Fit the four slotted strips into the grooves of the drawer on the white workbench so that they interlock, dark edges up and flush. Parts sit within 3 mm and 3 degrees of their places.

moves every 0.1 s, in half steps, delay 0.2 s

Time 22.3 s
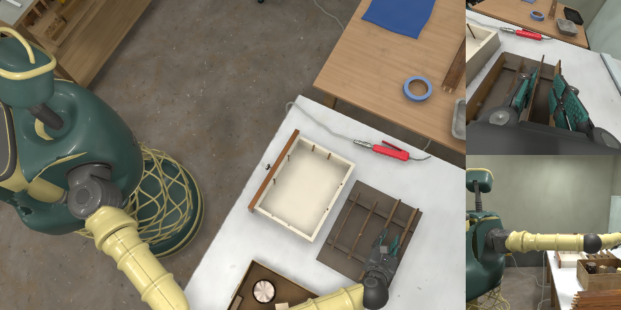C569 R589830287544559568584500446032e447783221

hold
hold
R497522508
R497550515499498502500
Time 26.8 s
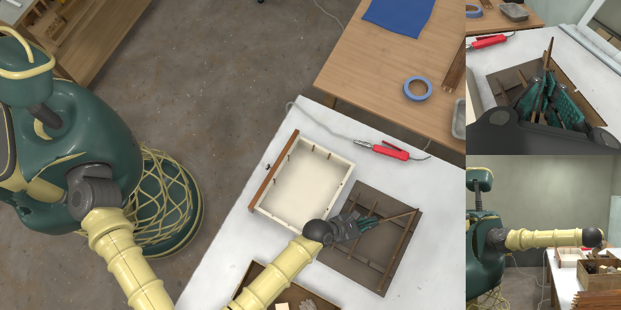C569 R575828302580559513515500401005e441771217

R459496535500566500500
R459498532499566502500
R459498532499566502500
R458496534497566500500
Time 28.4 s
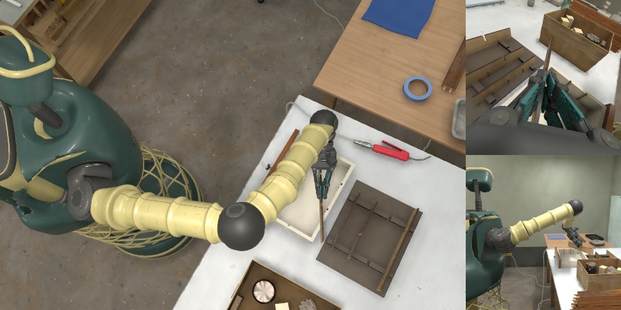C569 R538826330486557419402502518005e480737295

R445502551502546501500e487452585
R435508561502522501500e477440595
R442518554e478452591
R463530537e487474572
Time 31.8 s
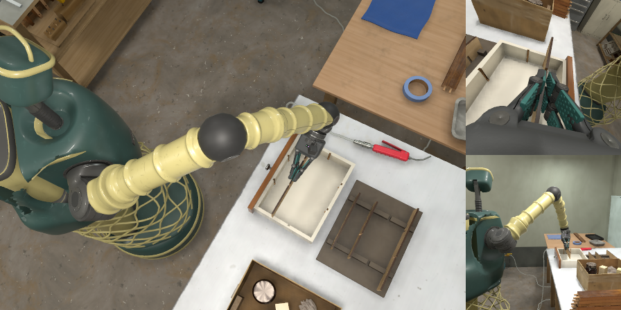C569 R521834346456558432416501555005e472719337

R502508504
R502504507
R501504506
R499506502501500498500
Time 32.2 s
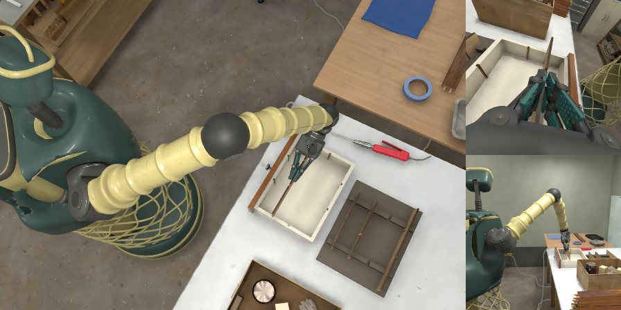C569 R522837347456557431416501554005e473722339

R500506497
R501504496504498498500
R500508497
R498510496502500497500
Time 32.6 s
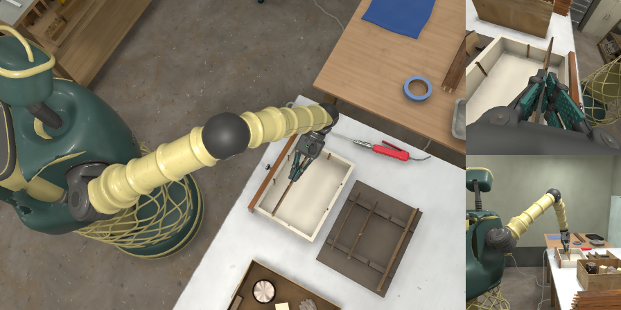C569 R522838348457558431416501554005e473722339

R497508498
hold
hold
hold
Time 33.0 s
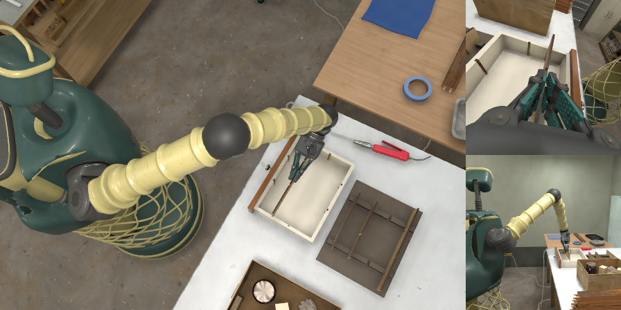C569 R522839347457559432416502554005e474723339

R500486497
R500472497
R498462499
R499464502
R500478503
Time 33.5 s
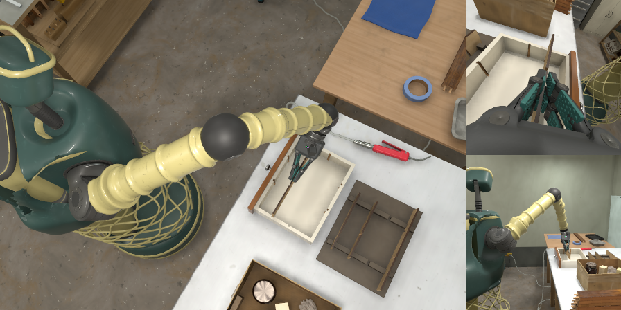C569 R522835347457560432416501554005e472719338

hold
hold
hold
R497508500503502500500
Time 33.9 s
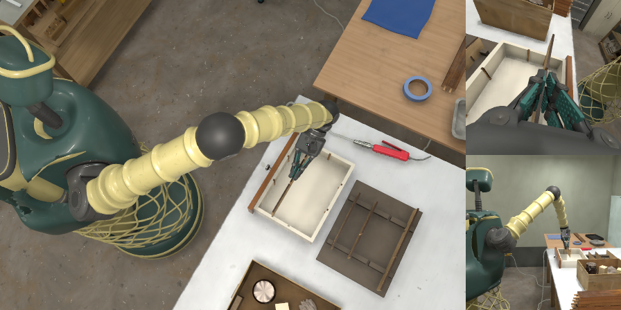C569 R522832347457560432416501554005e471718337

R495518496504502498500
R498520496504502498500
R500516500
R501510506
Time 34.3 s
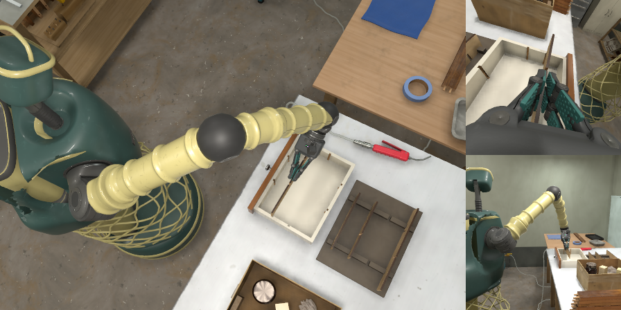C569 R521835347457561434416501555005e472719336

R502506507
R502504504
R500506500503500500500
R498506499504500498500
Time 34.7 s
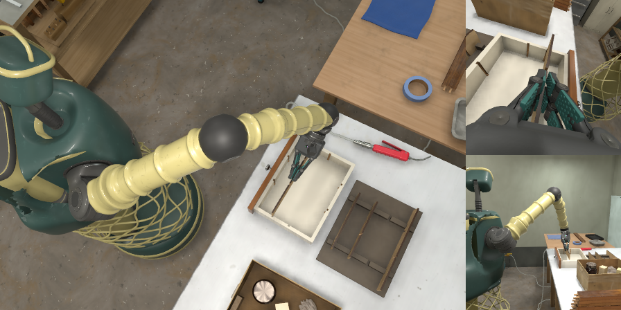C569 R522836348457562434417501555005e472720337

R500506497
R500506497501500498500
R498508499501500498500
hold
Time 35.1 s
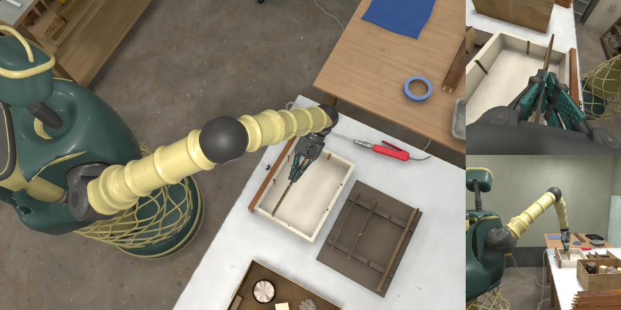C569 R522838347458563435417501555005e472720336

hold
R499500502
hold
R500502500
R500512500
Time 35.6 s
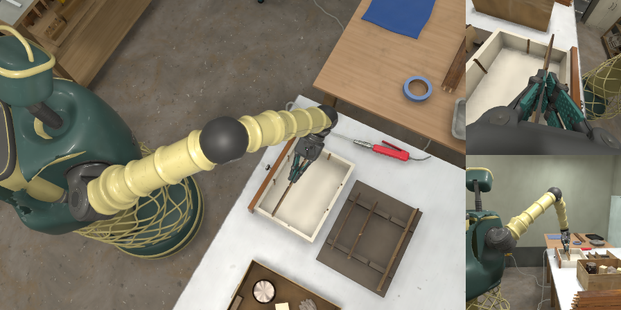C569 R521839347458564435417501555005e473720336

R499526502
R499534502
R500534503
R500530500
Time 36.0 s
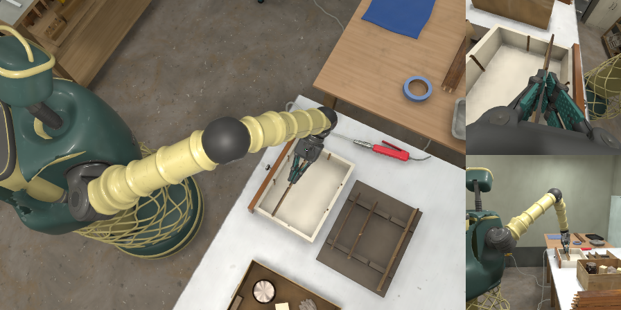C569 R521844347458564435417501555005e474723337

R500526500e511518496
R500518500
R499512502
hold
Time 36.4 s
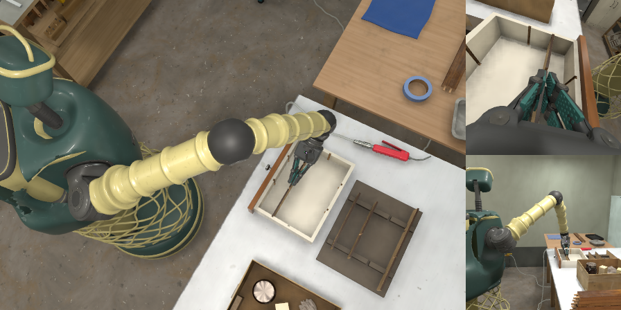C569 R522850347458564435417501555005e477727337

hold
hold
R500504500500500500510
R499504502500500500509
R498502499
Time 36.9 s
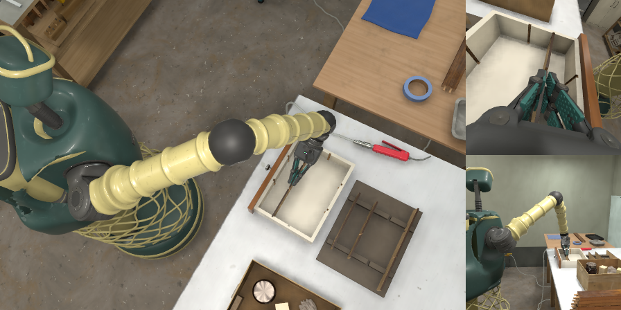C569 R522850347458564435417501555005e477727337

hold
R500498500
hold
hold
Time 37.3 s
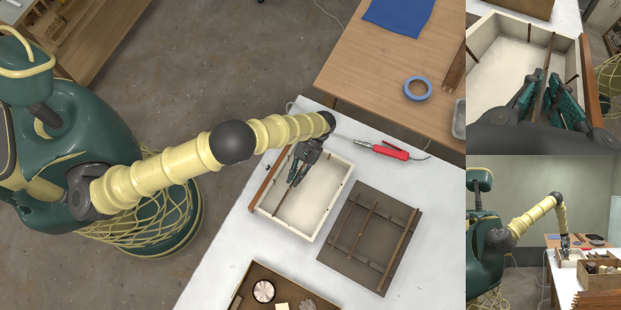C569 R521850347458564435417501555015e477727337

hold
hold
R500466500500500500517
R501432498
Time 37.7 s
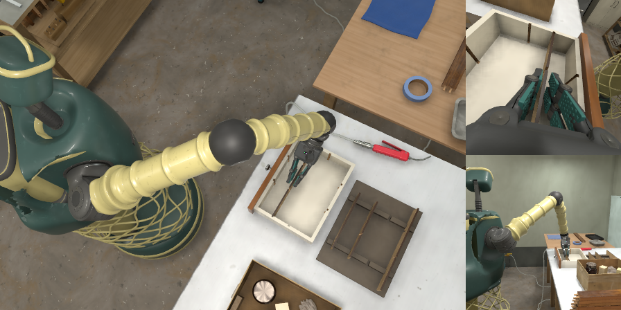C569 R522850347458564435417501555015e477728337

R508410489
R519412477
R542432456499500502500
R559458437498498503500
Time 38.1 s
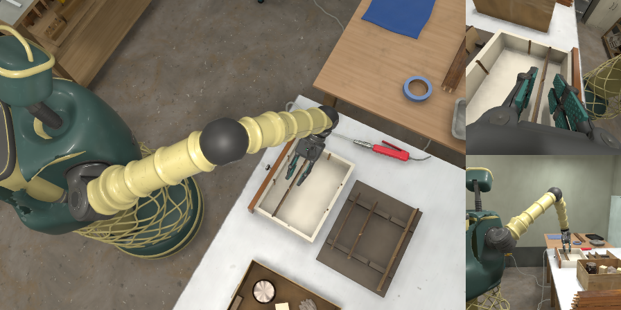C569 R524834345458564435416501555032e471718333

R569480424
R571492423
R571498423496498502500
R570500422
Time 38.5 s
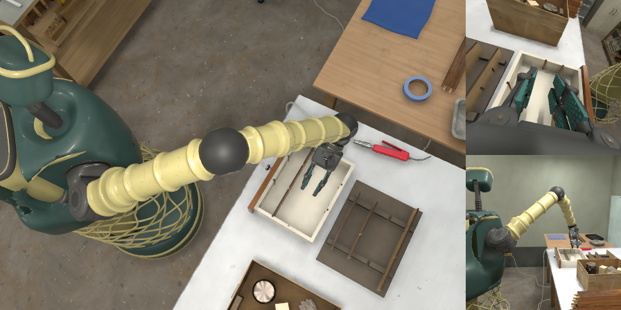C569 R537827330458563435416500555032e474721327

R570504422
R571502421497498500500
R571502423497496500500
R571504423497496500500
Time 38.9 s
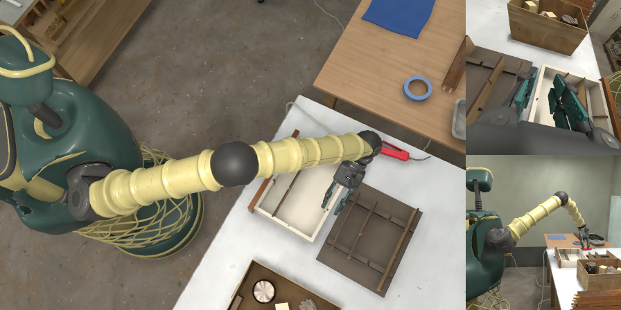C569 R553827313457562434416500554032e479730321

R570508422
R565514429
R550524445
R529528467
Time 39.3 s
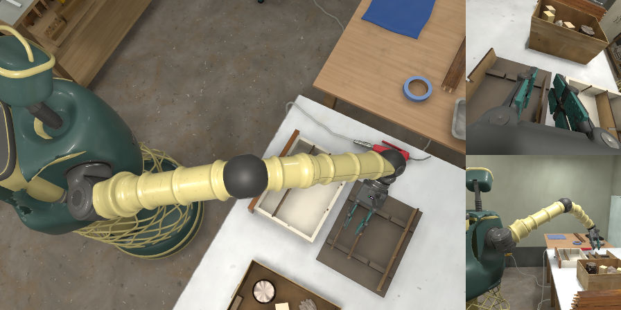C569 R566828299457561433415500553032e483739318

R513518485
R504506495
hold
R500500500
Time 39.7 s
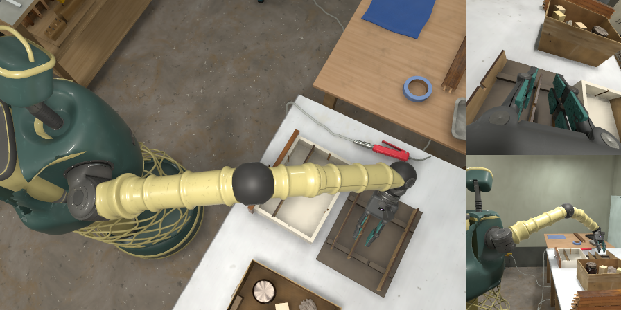C569 R572832292458561433415500553032e487749316

hold
hold
R501520506
R504544508500500497500
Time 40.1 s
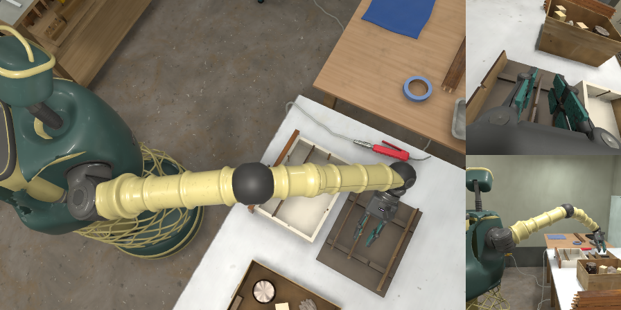C569 R572833292458561432415500553032e487750316

R505562506
R502562504498498499500
R498552503
R499536502
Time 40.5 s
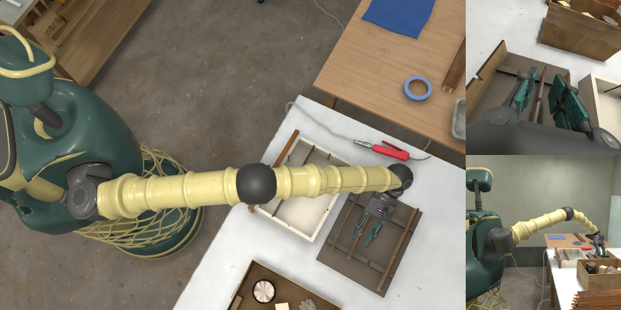C569 R573842293459561432415501553032e489755317

R499518502
hold
hold
R499498502501500498468
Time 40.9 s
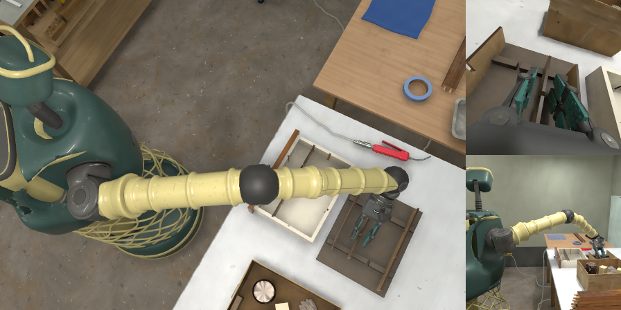C569 R573849294459561432415502552032e490760318

R500498500
hold
hold
hold
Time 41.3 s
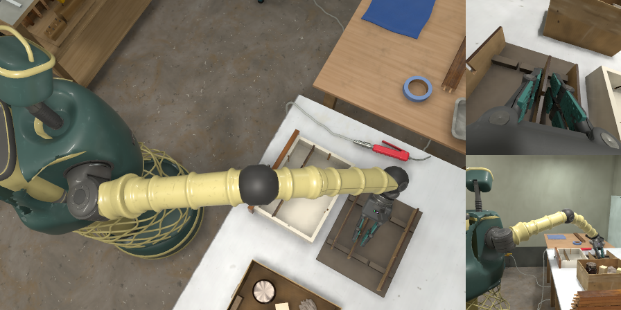C569 R573849294460561432415502552005e490760318

hold
hold
hold
hold
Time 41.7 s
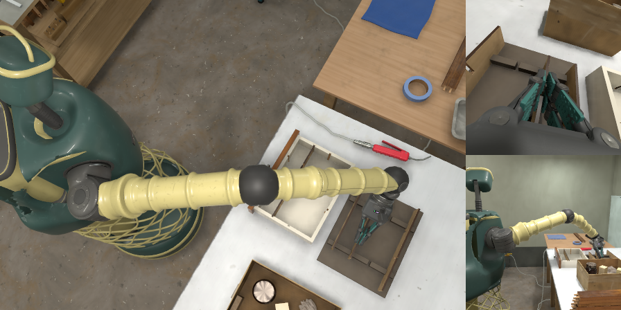C569 R573849293460561432415502552005e490760318

hold
hold
hold
hold
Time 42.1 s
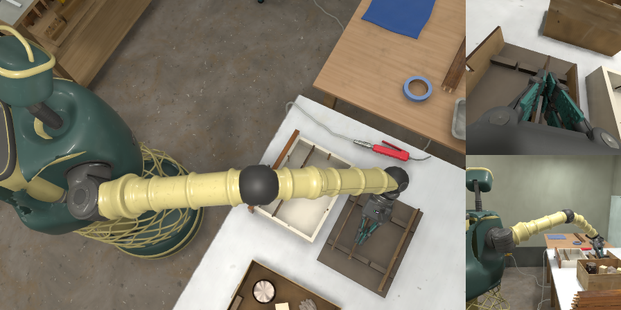C569 R573849293460561432415502552005e490760318

hold
R499476502
R499450502
R499426502
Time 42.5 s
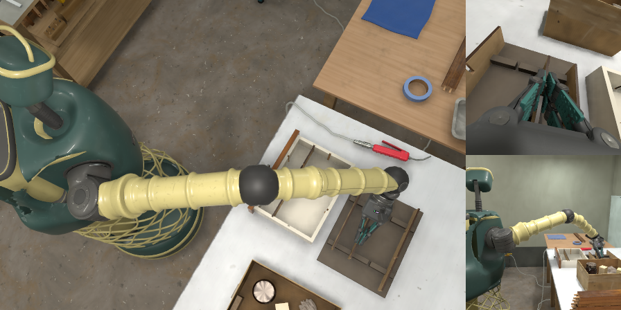C569 R573848293460561432415502552005e490759318

R499418502
R500428503
R500446500
R500468500
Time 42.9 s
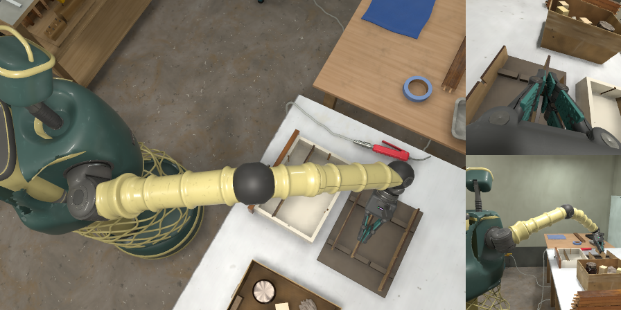C569 R573832294460561432415502552005e487749316

hold
hold
hold
R485496527499474502500
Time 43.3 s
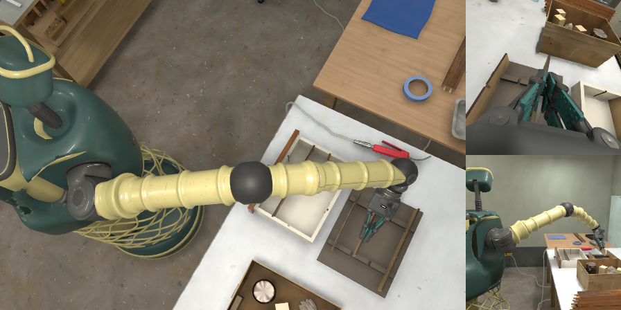C569 R573828294460561432415502552005e486747316

R472492554499448502500
R465486571500436500500
R465488571501436498500
R467494568502434501500
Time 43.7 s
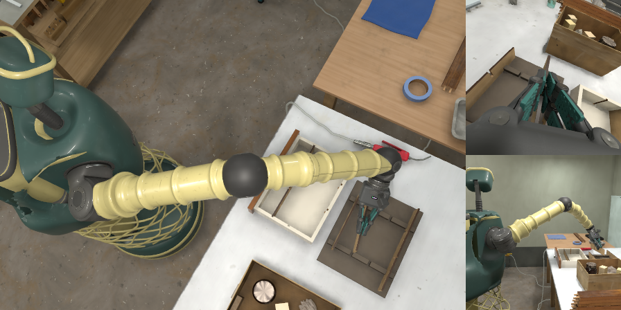C569 R569827303482560422403502523005e480731320

R469496566502434501500
R467492568502436501500
R466490569502436501500e447426515
R467492572502434501500e445432514
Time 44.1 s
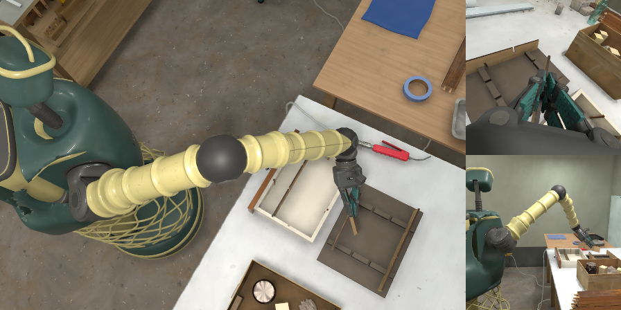C569 R562826317521559422403501474005e469713324

R468494571500436500500e449440505
R467494568501434498500e452446494
R466494569503438500500
R461500576502456501500
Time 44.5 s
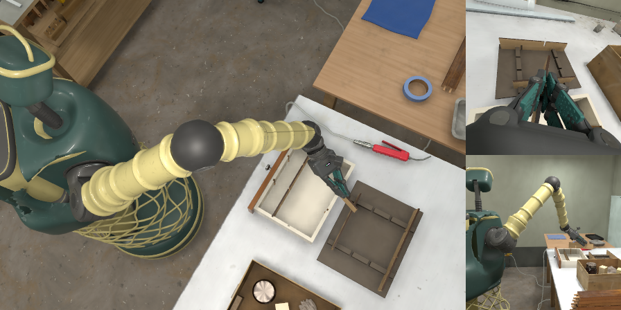C569 R556825331552558438423501436005e460702326

R462510579500474500500
R471526563500488500500
R482534539
R491528516
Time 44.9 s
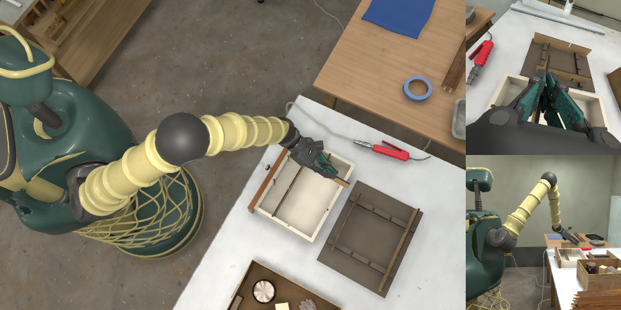C569 R547827348568559456445501416005e454696329

R498516503
R499508502
R500504503
hold
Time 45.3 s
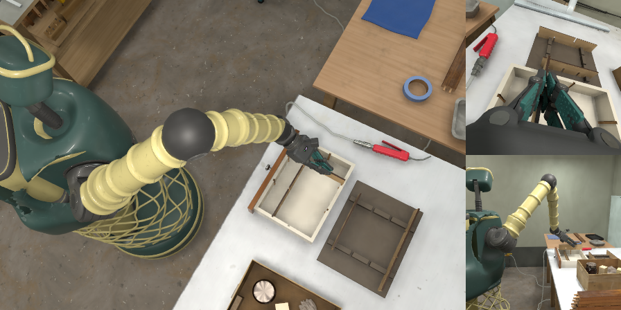C569 R546832350568559456445501416005e456698331

hold
R500500497
hold
R500500500
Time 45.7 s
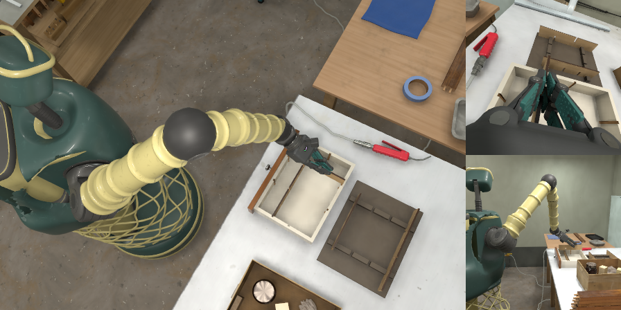C569 R546832350568559456445501417005e456699332

hold
R499500502
R499506502498500499500
R500512503495498496500
R500516503e505512524
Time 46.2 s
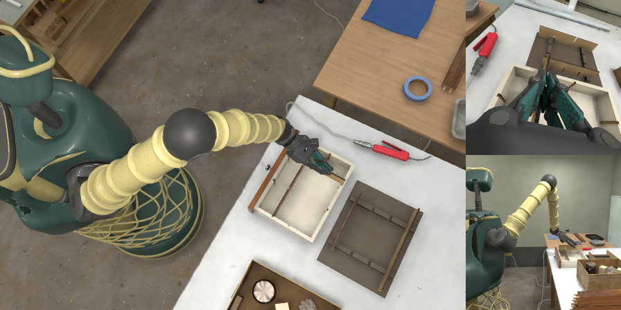C569 R546832350568559456445501417005e457699332

R498514503e504510518
R493508502500502497500
R492504501500502500500
R496506502500500503500
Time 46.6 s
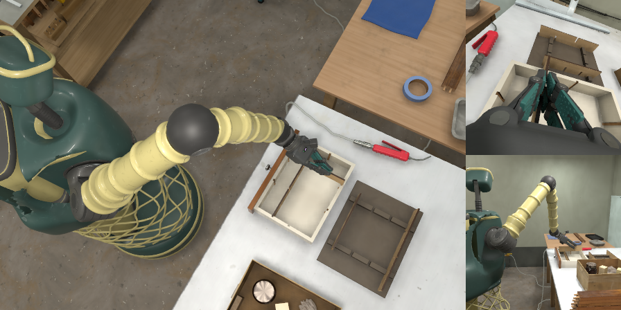C569 R546835351569557455446500416005e458701336

R500508500502500504500
R502508501502500504500
R503506502503498502500
R502508501503498502500
